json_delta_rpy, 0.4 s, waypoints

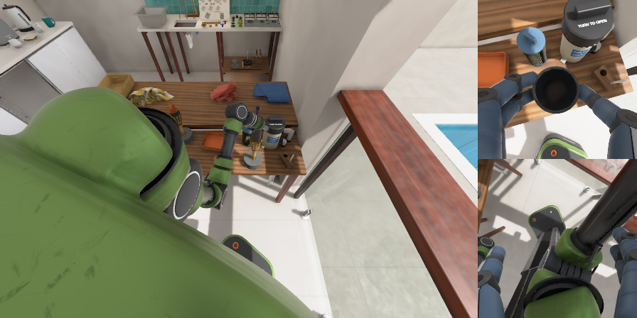R 204 -264 1593, 7 -2 -100, -32 -95 0, 126, tips 0 -75 146, 12 74 147, -12 74 147. L 614 354 1090, 51 19 -84, 34 -94 0, 45, tips 0 31 145, 12 -31 146, -12 -32 147. Base. Head 40 57. Camera 87 44 1722, 42 35 -84, 64 -77 0

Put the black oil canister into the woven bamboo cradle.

{"right": {"position": {"x": 0.1, "y": -0.1, "z": 0.0}, "rotation": {"roll": 0.0, "pitch": -0.1, "yaw": 0.0}}, "left": {"position": {"x": 1.3, "y": -0.8, "z": -23.7}, "rotation": {"roll": -0.5, "pitch": 1.5, "yaw": 0.0}, "grip": 0.24, "thumb": {"thumb_x": 0.0, "thumb_y": -13.2, "thumb_z": -2.6}, "index": {"index_x": 0.0, "index_y": 10.7, "index_z": -1.9}, "middle": {"middle_x": 0.0, "middle_y": 10.9, "middle_z": -2.0}}, "base": {"forward": -0.1, "left": 0.1, "turn_left": 0.0}}
